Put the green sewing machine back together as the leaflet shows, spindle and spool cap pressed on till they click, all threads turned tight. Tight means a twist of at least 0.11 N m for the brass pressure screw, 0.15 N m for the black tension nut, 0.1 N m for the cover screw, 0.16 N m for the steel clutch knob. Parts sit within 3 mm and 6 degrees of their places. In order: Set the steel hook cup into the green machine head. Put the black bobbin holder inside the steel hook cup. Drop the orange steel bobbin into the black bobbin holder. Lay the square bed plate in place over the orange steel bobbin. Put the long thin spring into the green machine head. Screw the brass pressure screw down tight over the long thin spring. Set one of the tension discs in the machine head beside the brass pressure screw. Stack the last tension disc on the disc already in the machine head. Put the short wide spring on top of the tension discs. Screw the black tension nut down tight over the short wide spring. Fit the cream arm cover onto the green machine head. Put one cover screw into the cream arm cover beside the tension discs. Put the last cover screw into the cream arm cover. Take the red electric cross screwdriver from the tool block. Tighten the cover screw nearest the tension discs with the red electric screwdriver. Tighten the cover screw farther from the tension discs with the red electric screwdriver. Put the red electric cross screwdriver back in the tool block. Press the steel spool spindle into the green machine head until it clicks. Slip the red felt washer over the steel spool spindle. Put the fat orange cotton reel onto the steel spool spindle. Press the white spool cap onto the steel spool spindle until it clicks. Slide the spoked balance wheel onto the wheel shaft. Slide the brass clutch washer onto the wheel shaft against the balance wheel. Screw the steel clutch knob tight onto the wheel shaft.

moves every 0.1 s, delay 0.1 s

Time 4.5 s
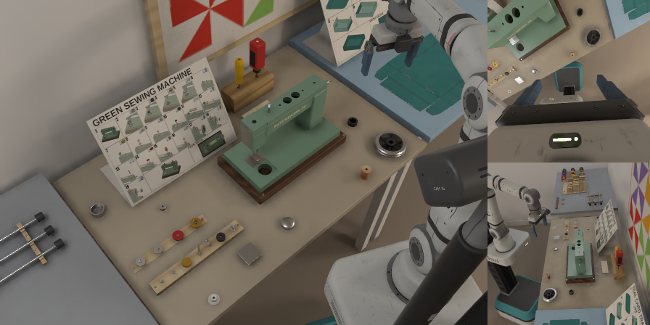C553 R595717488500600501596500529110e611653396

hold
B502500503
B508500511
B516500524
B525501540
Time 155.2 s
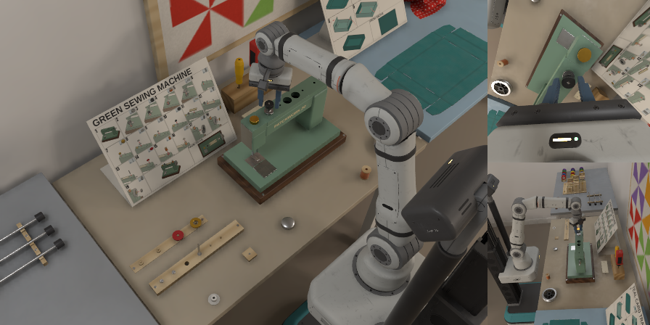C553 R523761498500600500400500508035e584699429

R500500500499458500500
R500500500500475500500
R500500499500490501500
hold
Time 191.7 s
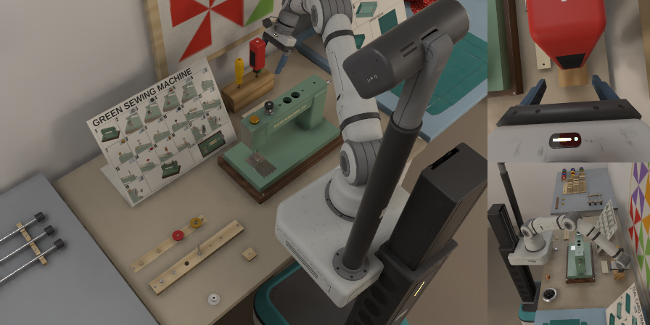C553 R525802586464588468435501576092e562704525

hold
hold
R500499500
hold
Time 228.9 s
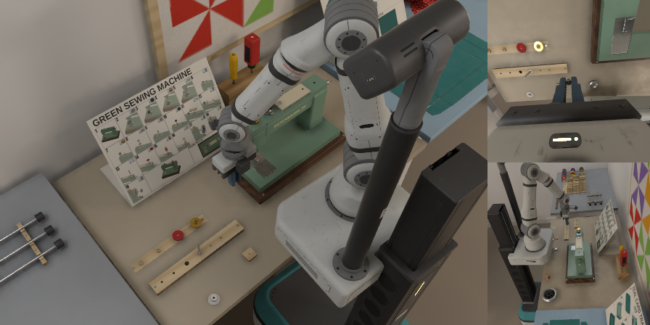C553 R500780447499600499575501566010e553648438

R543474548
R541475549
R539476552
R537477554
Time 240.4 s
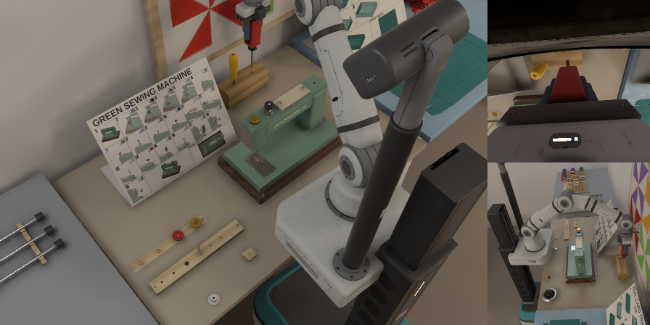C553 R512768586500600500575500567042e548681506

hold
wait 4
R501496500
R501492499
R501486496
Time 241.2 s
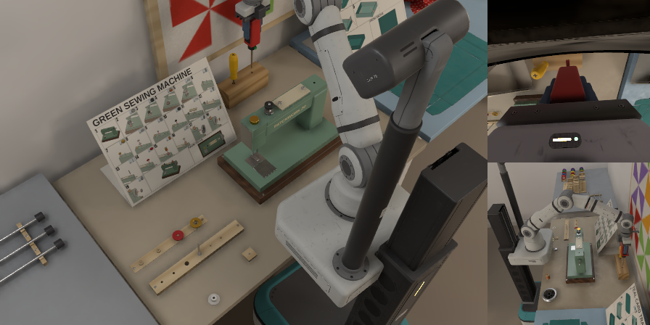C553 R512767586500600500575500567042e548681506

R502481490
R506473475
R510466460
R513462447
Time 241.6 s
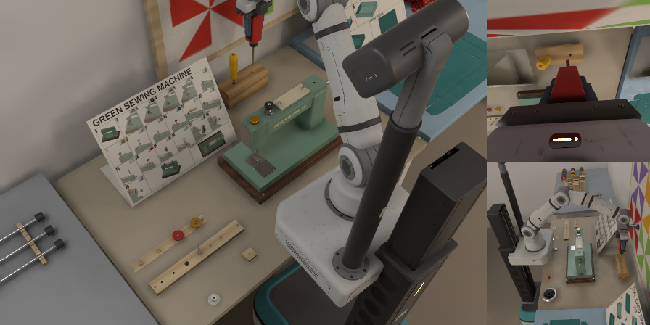C553 R513759580500600500575500567042e549675501

R514463442
R514465441
R514465440499501500500
R514465440
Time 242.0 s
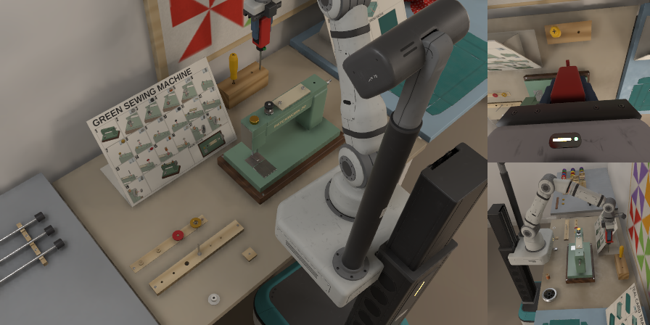C553 R519745557500600501575500567042e557658481

R514465441
R514466441
R514467440
R515471439
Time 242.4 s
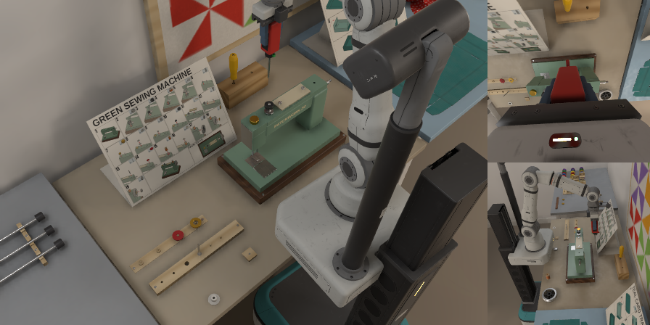C553 R524732533500600500575500566042e567648458

R514477440
R512486450
R509494462
R506500476
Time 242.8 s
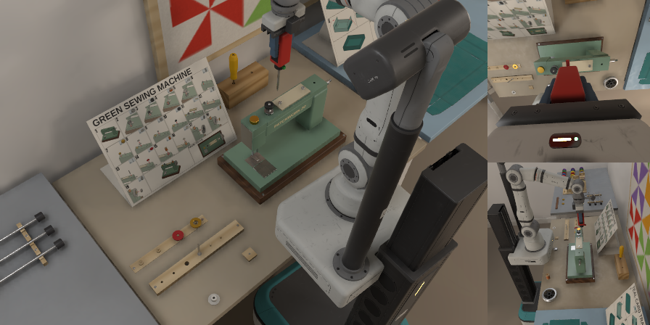C553 R530724511499600500575500566042e579644437

R503501487
R501500495500501500500
R500499498
hold
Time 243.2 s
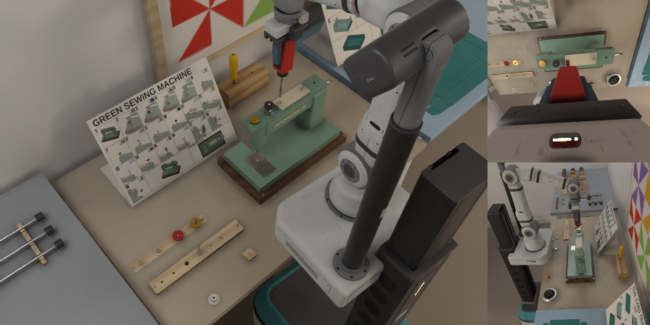C553 R531725506500600500576500565042e582644432

hold
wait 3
R500500500
R501502499
R501504499
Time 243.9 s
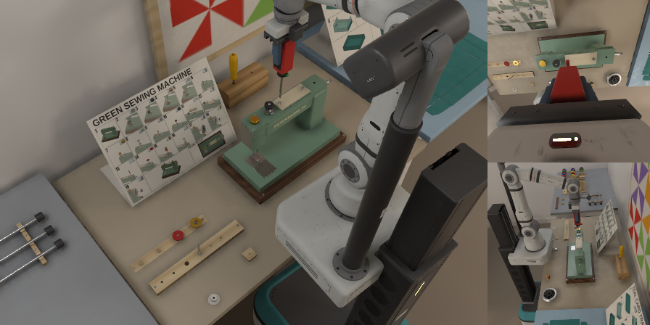C553 R531725506500600500576500565042e582644432

R500504499
R500504500
R500505500
R500504500
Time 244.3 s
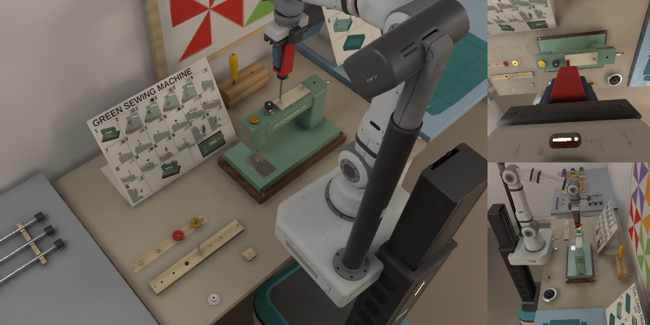C553 R531727506500600500576500565042e582644432

R500503500
R500502500
R500502500
R500499500500500500500
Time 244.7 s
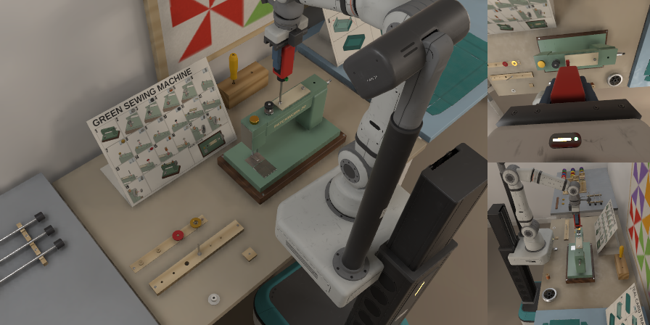C553 R531729506500600500576500565042e582644433

hold
hold
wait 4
R500500500
R500503500
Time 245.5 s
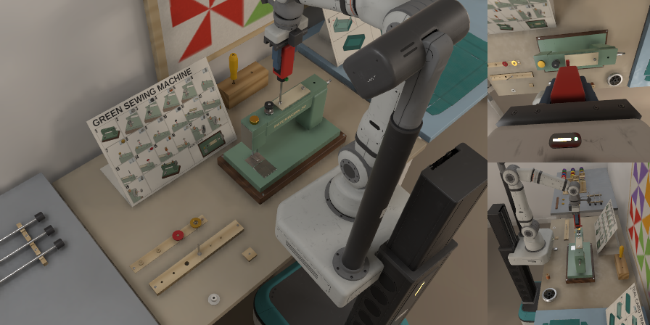C553 R531729506500600500576500565042e582644433

R500505500
R500506500
hold
hold
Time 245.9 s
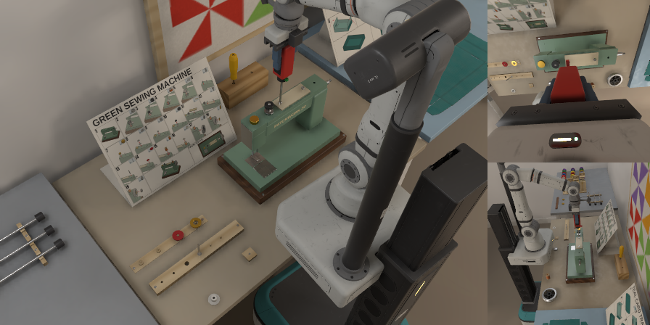C553 R531729506500600500576500565042e582644433

R500505500
hold
hold
hold
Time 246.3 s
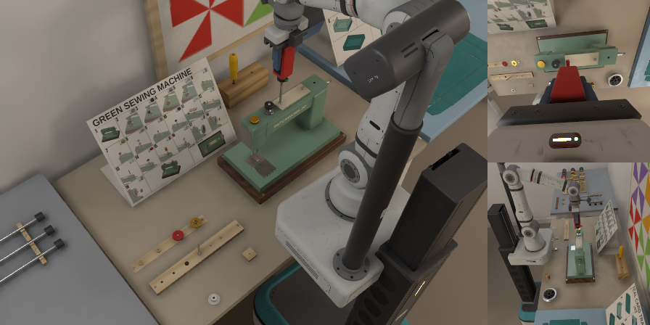C553 R531729506500600500576500565042e582644433

hold
hold
hold
hold
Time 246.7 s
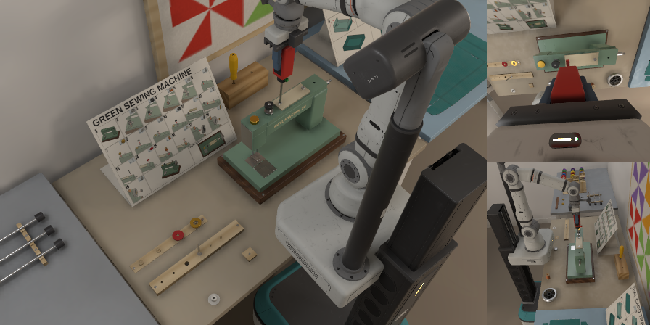C553 R531729506500600500576500565042e582644433

hold
R500504500
R500505500
hold
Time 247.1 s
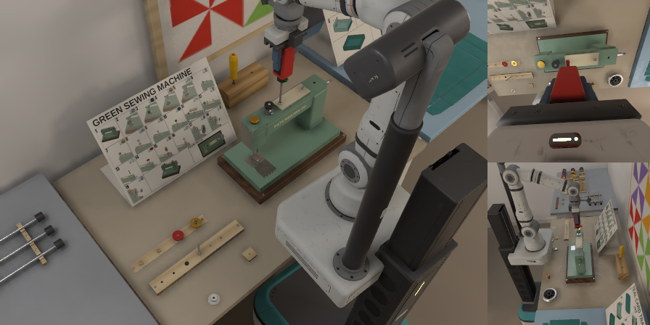C553 R531729506500600500576500565042e582644433

hold
hold
hold
hold
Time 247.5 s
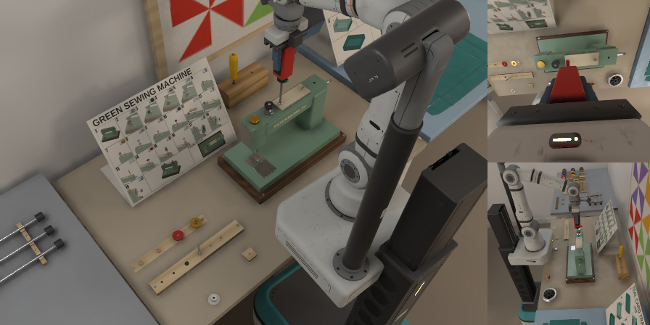C553 R531730506500600500576500565042e582644433

hold
hold
R500504500
R500505500
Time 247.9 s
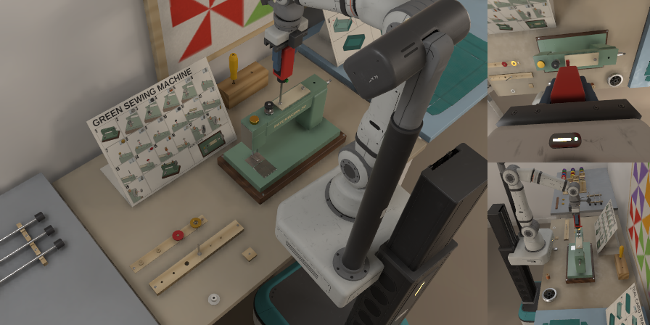C553 R531730506500600500576500565042e582644433

hold
hold
hold
hold
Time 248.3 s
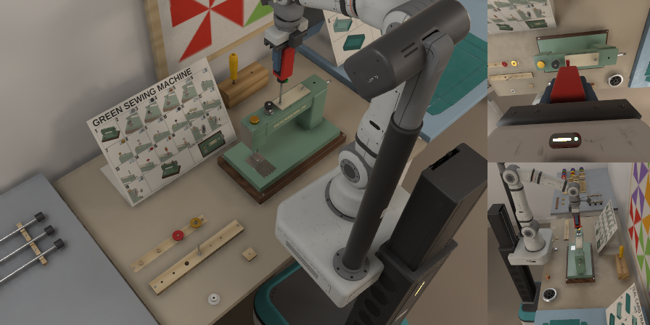C553 R531730506500600500576500565042e582644433

hold
hold
hold
hold
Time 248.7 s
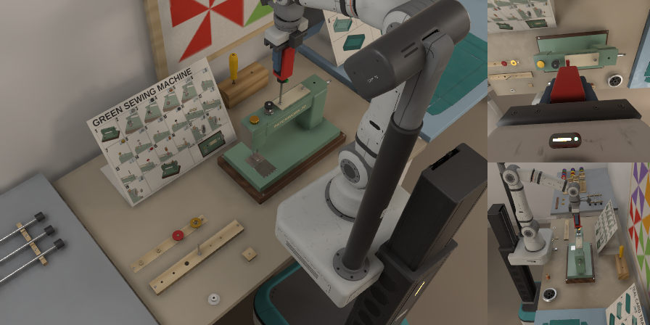C553 R531730506500600500575500566042e582644433

R500505501
hold
hold
R500503500500500500500
R500501500500499500500
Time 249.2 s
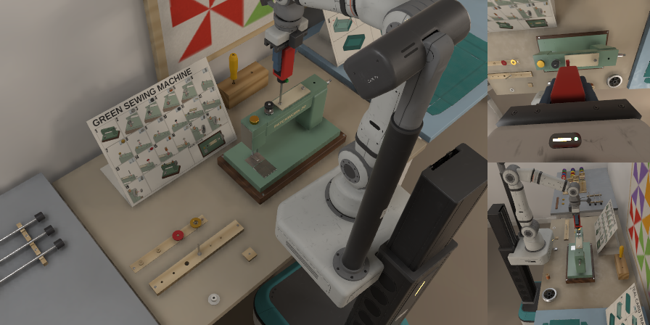C553 R531730506500600500574500567042e581644433

R500494500500499500500
R500487500
R500484501
R502489502
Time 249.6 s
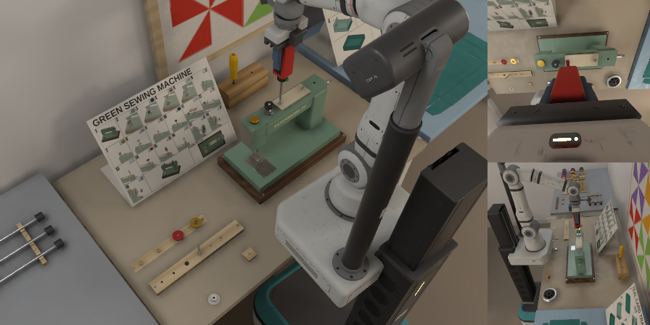C553 R531728506500600500574500568042e582644432

R507492507
R514492513
R526494522500501500500
R534497530500502499500
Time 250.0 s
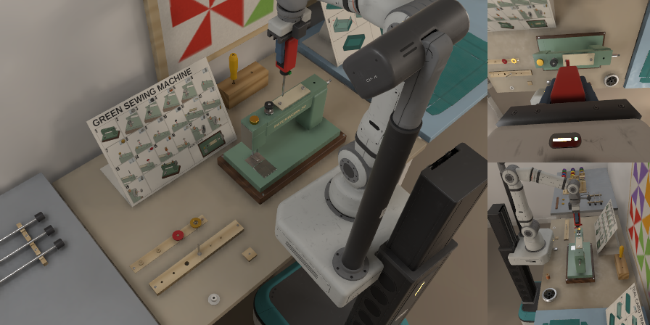C553 R534724508499600500574501568042e582644432

R533501529501502499500
R526503523
R517503513501501500500
R510502508500501500500
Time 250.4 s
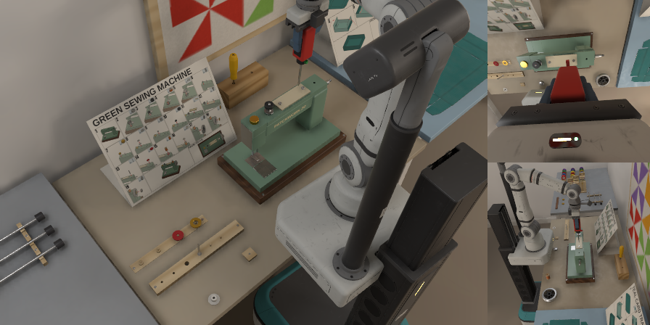C553 R546724519500600500575500566042e580644435

hold
hold
hold
hold
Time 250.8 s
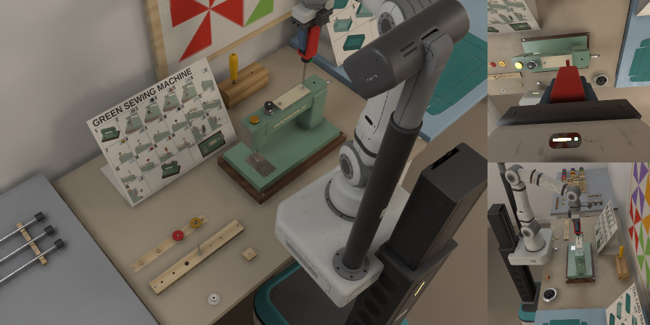C553 R549725521500600500576500565042e579644437

hold
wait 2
R500500500
R501502500
R501504500
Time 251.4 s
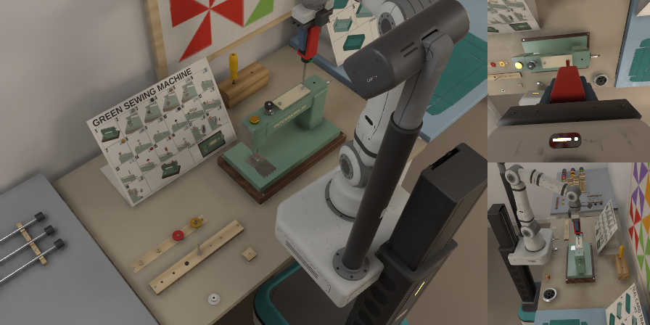C553 R548725521500600500576500565042e579644437

R501504500
R500505500
R500505500
R500504499
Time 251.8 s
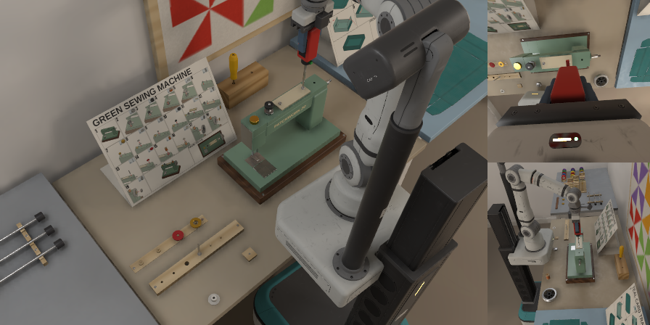C553 R549728521500600500576500565042e579644437

R500503499
hold
hold
R500499500
hold
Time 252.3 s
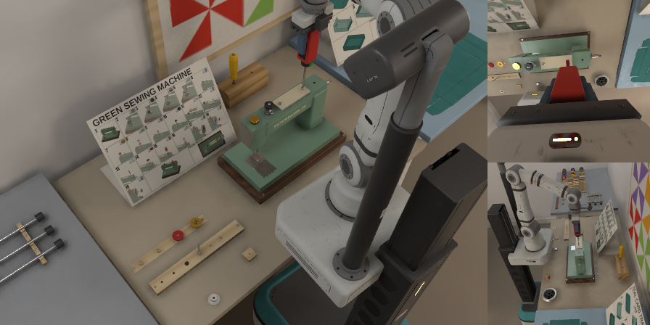C553 R549729521500600500576500565042e579644438

R500499500
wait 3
R500500500
R500502500
R500503501
R500504501
R500505501
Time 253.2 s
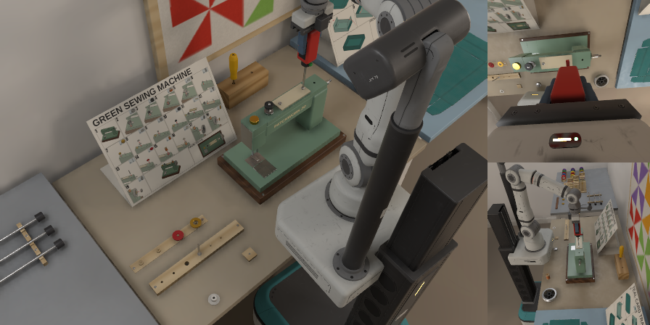C553 R549729521500600500576500565042e579644438

hold
R500504500
hold
hold
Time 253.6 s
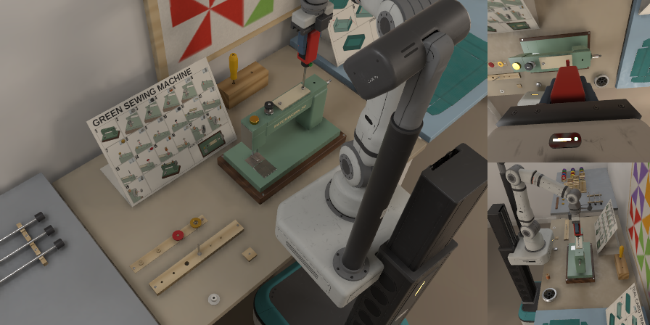C553 R549729521500600500576500565042e579644438

hold
hold
R500504500
hold
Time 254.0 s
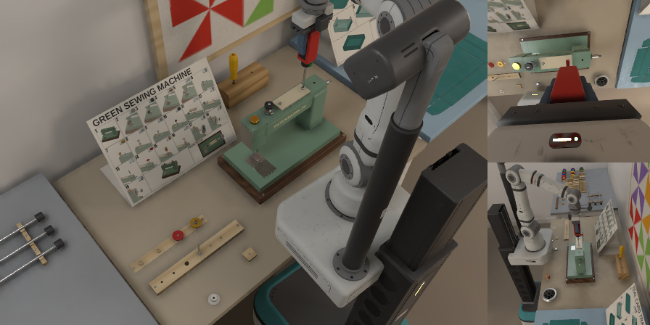C553 R549729521500600500576500565042e579644438

R500505501
hold
R500504501
hold
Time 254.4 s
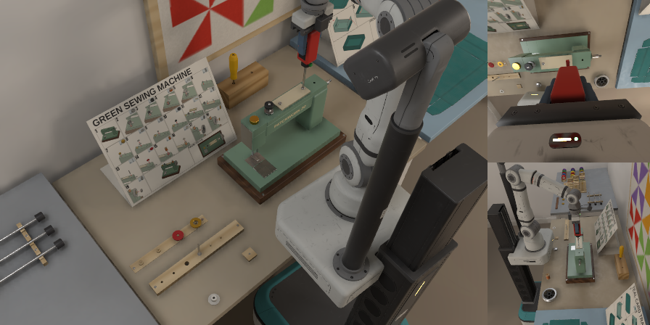C553 R549729521500600500576500565042e579644438

R500504500
hold
hold
hold
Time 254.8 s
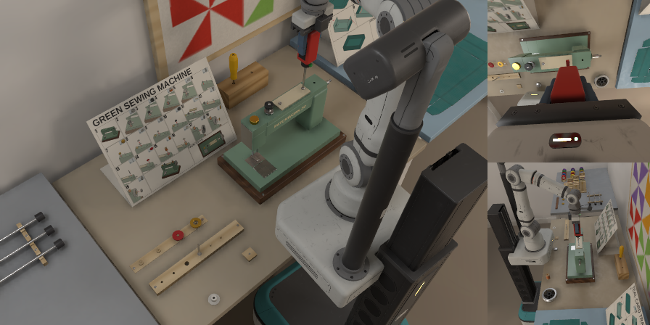C553 R549729521500600500576500565042e579644438

R500505500
hold
hold
hold
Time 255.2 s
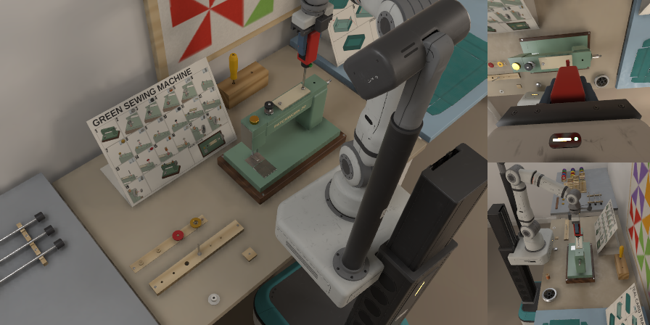C553 R549730521500600500576500565042e579644438

hold
hold
hold
hold
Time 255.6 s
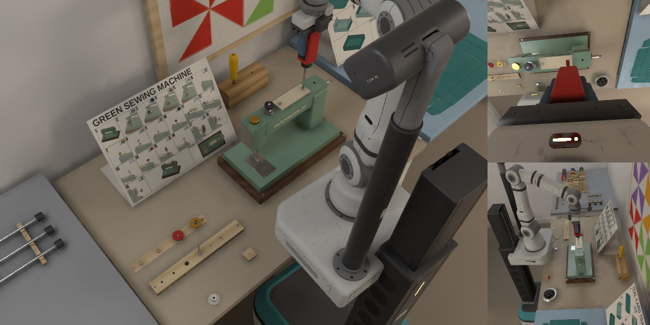C553 R549730521500600500576500565042e579644438

hold
hold
R500504501
hold
